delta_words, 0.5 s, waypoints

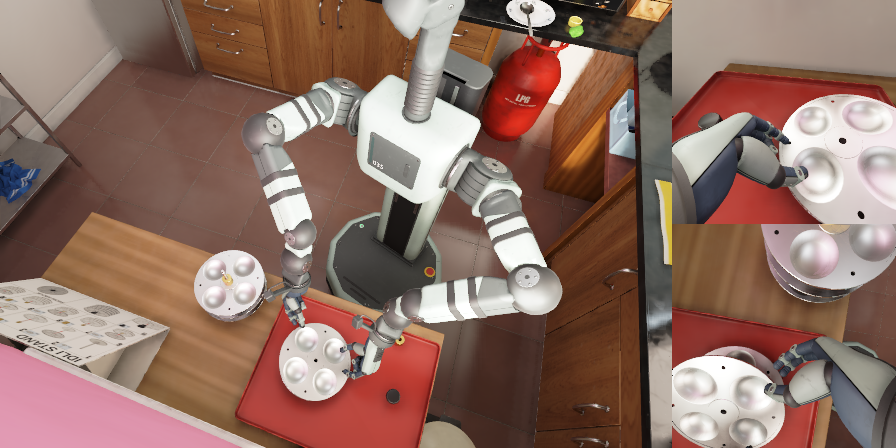R -90 976 273, 28 62 -73, -44 76 48, 20, tips 13 23 105, 20 56 105, 5 56 105, -8 33 55. L 27 1005 183, -70 71 10, -16 -30 94, 24, tips 13 -13 105, 13 -64 105, 5 -36 62, -8 -34 55. Base. Camera 1049, 0 87 49, 100 0 0

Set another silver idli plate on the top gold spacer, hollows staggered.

R right 7 down 15 near 19 tipaway 0 close 11t500506500i500495500m500495500r500500500 L right 0 open 1t500500500i499498500m500500500r500500500 B500500500
